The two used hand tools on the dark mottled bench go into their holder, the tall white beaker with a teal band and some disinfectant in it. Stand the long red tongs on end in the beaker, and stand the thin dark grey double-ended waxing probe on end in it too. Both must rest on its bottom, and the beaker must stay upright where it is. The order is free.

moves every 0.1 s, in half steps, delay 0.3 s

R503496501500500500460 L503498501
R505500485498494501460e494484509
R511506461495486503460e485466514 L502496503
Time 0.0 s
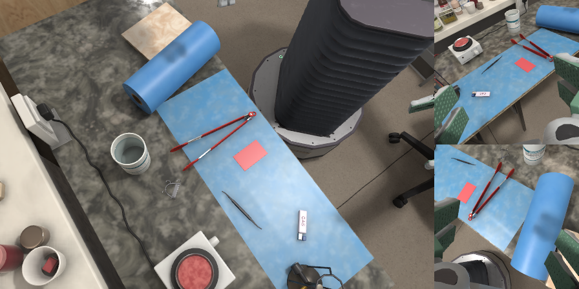C570 R499638386495584446423532556112e509667481 L611642307414550493489494599112e738661356

R518512433491478505460e476466503
R521520410490472506460
R523524399488470507460
R523528399488470507471
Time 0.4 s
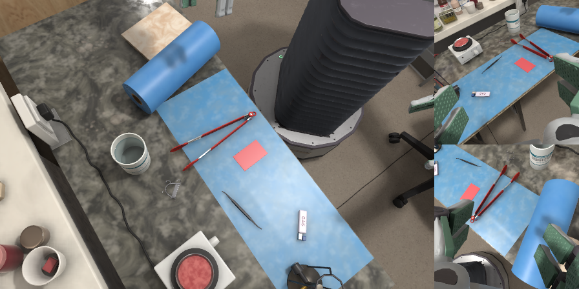C570 R501640377499582443418532547071e506662483 L611642307414550493488494599112e738661356

R523532402488470507500
R524534404488470507500
R524538404487472506500e464454463
R523540407487472506500e463446462
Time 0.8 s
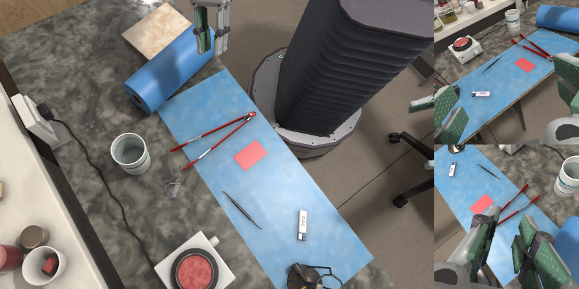C570 R505647355508578438408530525027e499655476 L611642307414550493488494599112e738661356

R521542410488472507500
R519542416488472507500
R518536429489476504500
R514530445490482503500
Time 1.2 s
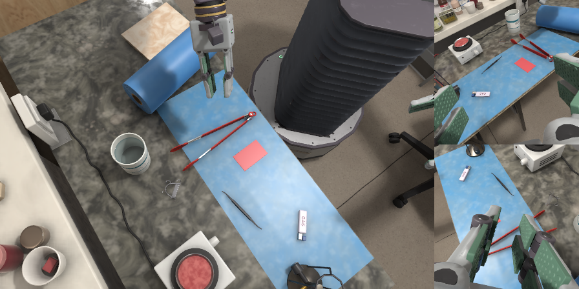C570 R509657333519574436404526503027e490643467 L611642307414550493488494599112e738661356

R509522462493486504500
R508520467495488503500
R508520467495488503500
R505522466495488503500e491394450 L503498501
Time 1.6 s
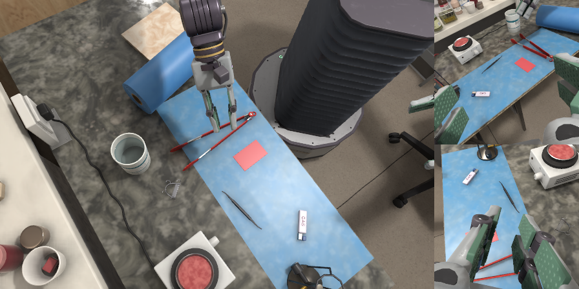C570 R512665320526571435404523487027e485629458 L611642307414550493489494599112e738661356

R506524464493486504500e499404440
R509528462493484504500e504422430
R507526458493484504500e508438425
R508528460493484504500e509464427
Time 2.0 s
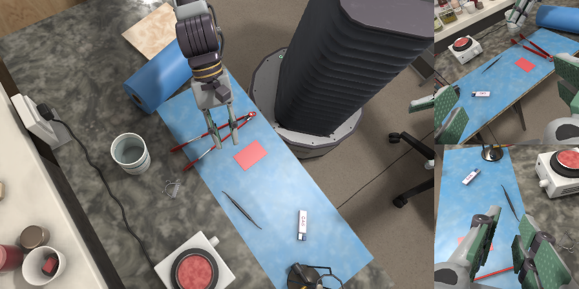C570 R514670312531570435405520476027e483610447 L611642307414550493488494599112e738661356

R509530462493482504500e509488429
R509532462493482504500e509498434
R509532462491482505500e511506433
R510532466491482505500e510514440
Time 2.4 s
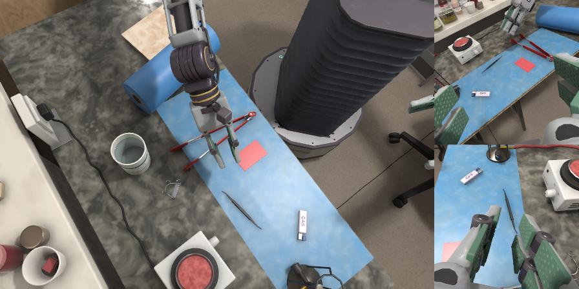C570 R515677302538568437409516463027e485601433 L611642307414550493488494599112e738661356

R508530472493482504500e510518447
R508526474493482504500e513512448
R507528477493482504500e517506443
R506528480493484504500e522494440
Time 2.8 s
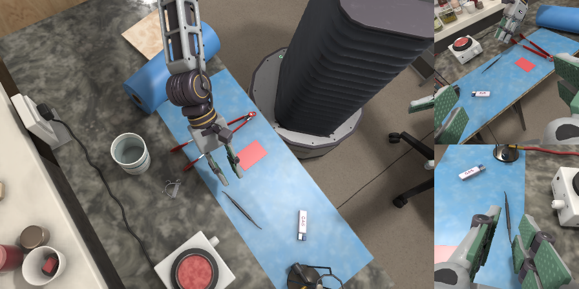C570 R517685294544566439414511450027e487603420 L611642307414550493488494599112e738661356

R505528485495484503500e527488437
R503526489494482506500e533480435
R504526491494482506500e539480430
R502524492493484504500e544482429
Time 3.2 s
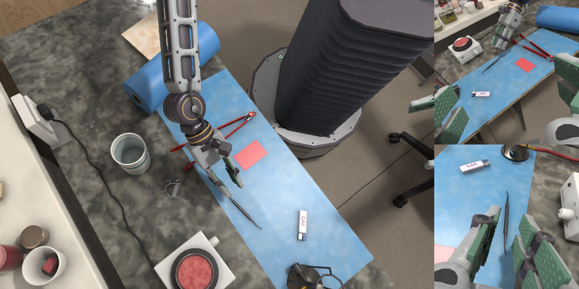C570 R518692289551565443422507438027e491602409 L611642307414550493488494599112e738661356

R502524496493484504500e546486430
R501512497495490503500e536490450
hold
hold
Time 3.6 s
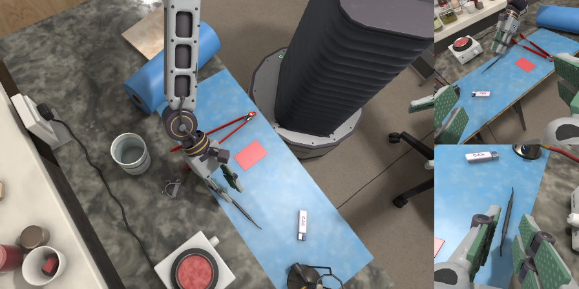C570 R519699287556564447431501428027e500598395 L611642307414550493488494599112e738661356

hold
hold
hold
hold
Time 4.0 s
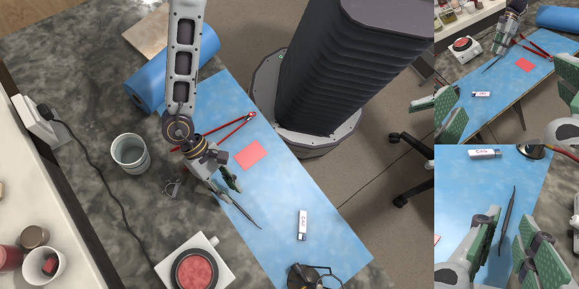C570 R519699287556563447431500427027e501597393 L611642307414550493489494599112e738661356

R504494502
R505492504
hold
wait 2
L503496501
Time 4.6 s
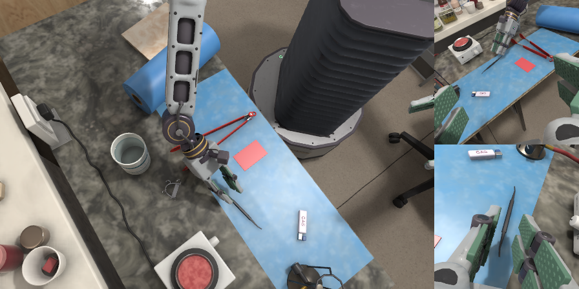C570 R519699287556563447431500427027e501596393 L611642307414550493489494599112e738661356

Re506506494 Le494508494
R501494502e505510497 Le492514491
Re504514500 L501496502e490520487
Re505514501 Le491520485
Re505516501 Le491522485
R503496501e505518501 Le489522486
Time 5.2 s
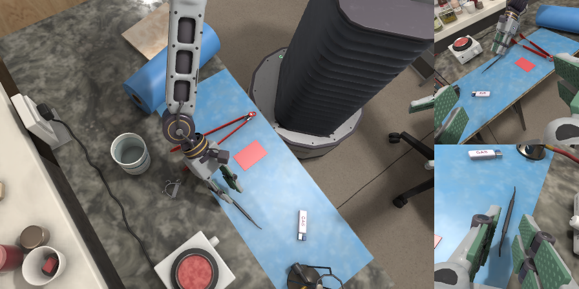C570 R519699287556563447431500427027e501597394 L611642307414550493489494599112e738663354

Re505516501 Le490520487
Re506516499 Le491516489
R501496502 L502498503
Re503510493 Le495506496
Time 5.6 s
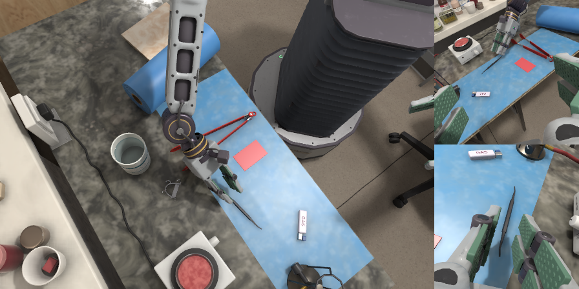C570 R519699287556563447431500427027e502600396 L611642307414550493489494599112e736667351

hold
L503500501
hold
hold
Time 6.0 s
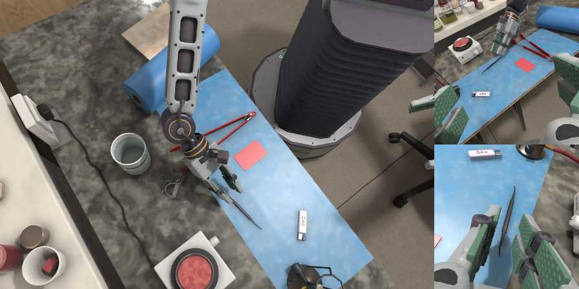C570 R519699287556563447431500427027e502601397 L611642307414550493489494599112e735669351

hold
R504498500
R507502496
R509504495500502500500
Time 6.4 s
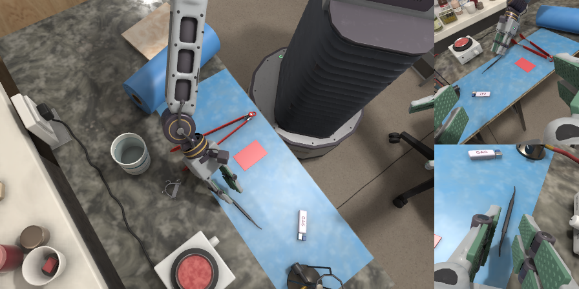C570 R519699287556563447431500427027e502601397 L611642307414550493489494599112e735669351

R509504495
R507502496
R506502494500502500500
R506502494
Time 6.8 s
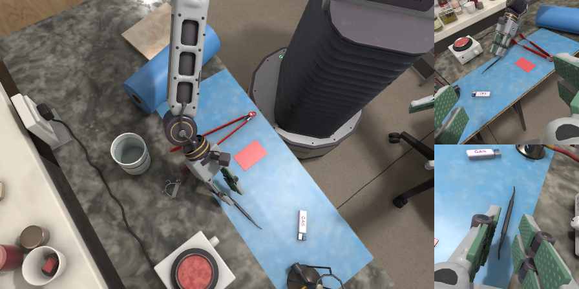C570 R521700285556563447431500428027e502602396 L611642307414550493489494599112e735669351

R507504496499502503500
R506504499
R506504499500502500500
R505504497
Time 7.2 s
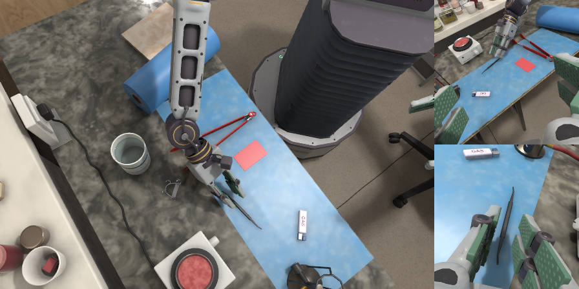C570 R521702284555564446430500429027e503603394 L611642307414550493489494599112e735669351

R505502497
R503502498
R503504501
R503504501
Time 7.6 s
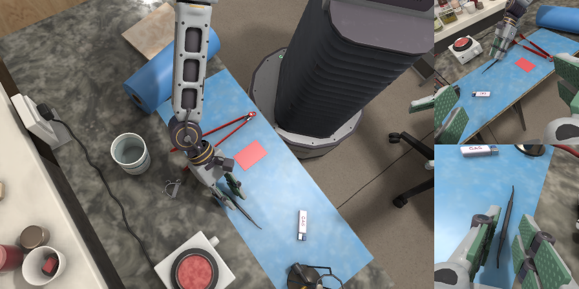C570 R522703283555564446429500429027e503604393 L611642307414550493489494599112e735669351

R503504501
R502506503
R502506503
R501496502
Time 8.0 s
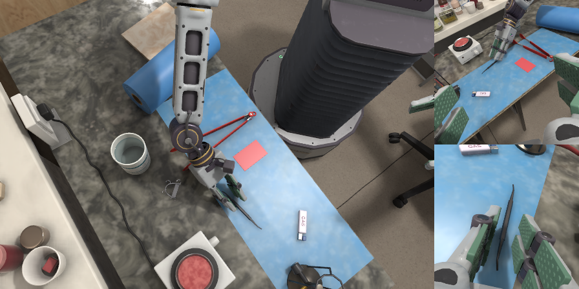C570 R523705283555564446429500429027e503605393 L611642307414550493489494599112e735669351

hold
R503496501
hold
hold
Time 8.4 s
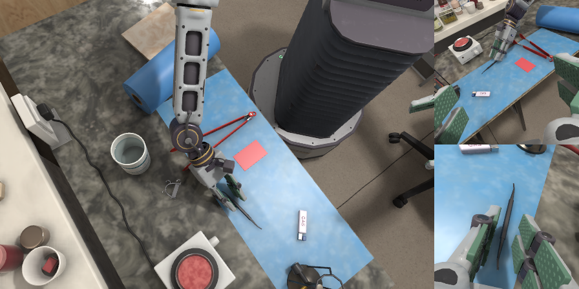C570 R523705283555564445429500429027e503605393 L611642307414550493489494599112e735669351

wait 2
R501496502500500500490
R501494502500500500490
R502496503500500500474
R504496502
